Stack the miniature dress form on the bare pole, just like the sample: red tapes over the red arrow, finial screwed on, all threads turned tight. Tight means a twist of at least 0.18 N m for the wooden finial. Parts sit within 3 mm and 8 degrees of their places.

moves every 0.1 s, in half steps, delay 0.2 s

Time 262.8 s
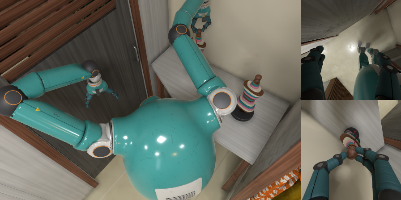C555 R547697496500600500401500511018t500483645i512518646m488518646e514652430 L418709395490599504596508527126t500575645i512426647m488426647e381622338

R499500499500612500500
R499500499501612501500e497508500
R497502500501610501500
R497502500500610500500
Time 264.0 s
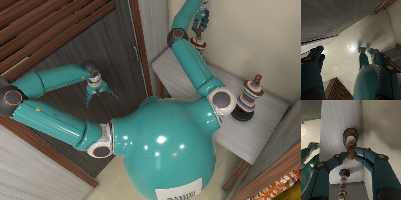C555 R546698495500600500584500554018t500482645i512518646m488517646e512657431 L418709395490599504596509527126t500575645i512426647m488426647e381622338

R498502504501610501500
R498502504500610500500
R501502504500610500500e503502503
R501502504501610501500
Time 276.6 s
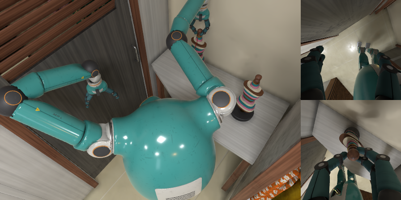C555 R546701495500600500599500484016t500485645i512522647m488513647e512659432 L418709395490599504596509527126t500575645i512426647m488426647e381622338

Rt500507497i500493498m500493497
Rt500515492i500486495m500485494
Rt500522488i500480493m500479491
R500498500500508500500m500482492
R499496501500528500500
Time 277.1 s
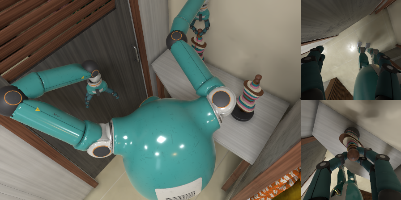C555 R546701495500600500599500484009t500488644i512519646m488510646e511660432 L418709395490599504596509527126t500575645i512426647m488426647e381622338

R499496501500548500500m500484493
R499496501501562501500
R499498501501566501500e501496499
R499498501501560501500m500490495
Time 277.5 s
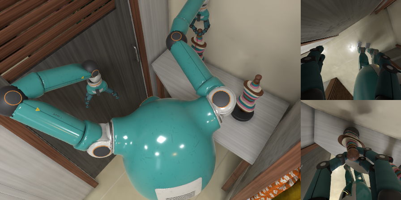C555 R546701495501600500589499455006t500489644i512519646m488506645e511661432 L418709395490599504596509527126t500575645i512426647m488426647e381622338

R499498501500544503500
R500498500500524503500
hold
hold
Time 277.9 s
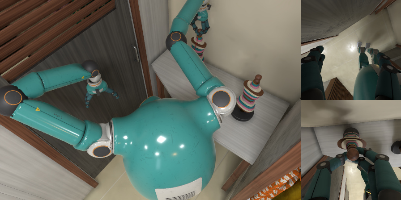C555 R546701496501600500572499430007t500488644i512518645m488506645e511661432 L418709395490599504596509527126t500575645i512426647m488426647e381622338

hold
Rt500517491i500487496m500492497
Rt500507497i500495499m500497499
Rt500499500i500501500m500501500
Rt500498500i500502500m500503500
Rt500497500i500503500m500504500
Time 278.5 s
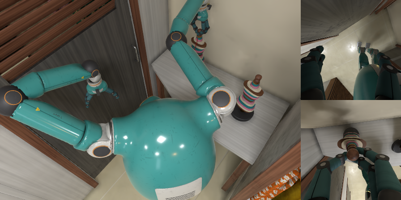C555 R546701496501600500571499430008t500487645i512519645m488506645e511660432 L418709395490599504596509527126t500575645i512426647m488426647e381622338

Rt500497500i500503500m500505500
R500498500t500487500i500511501m500517501
Ri500513501m500520501
Ri500508501m500514501
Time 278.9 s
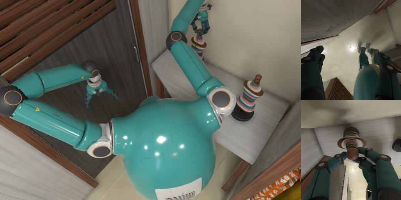C555 R546701495500600500571500429019t500482645i512524646m488513645e512660432 L418709395490599504596508527126t500575645i512426647m488426647e381622338

Ri500501500
R500498500t500495500i500501500m500505500
R500486500499494499500t500493500i500502500m500506500
R500470500499486499500i500502500
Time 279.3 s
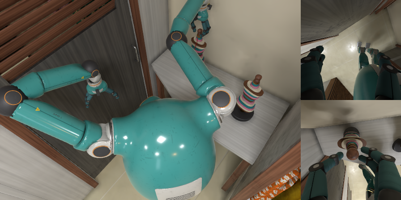C555 R546701496500600500571500429040t500472645i512531647m488527646e512660432 L418709395490599504596509527126t500575645i512426647m488426647e381622338

R500454497499474499500i500501500
R499444496496466498500e516458494
R498450491496466498500e510452491
R495460486499468499500e499466487
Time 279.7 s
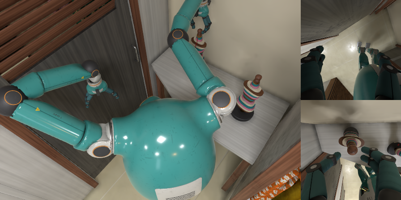C555 R546692495502600499582498442049t500466645i512533647m488532646e514655431 L418709395490599504596509527126t500575645i512426647m488426647e381622338

R488466471497462497500e476470476
R479460452497452497500e460460461
R479468444497452497500e453470459
R486464445497458497500e458474459
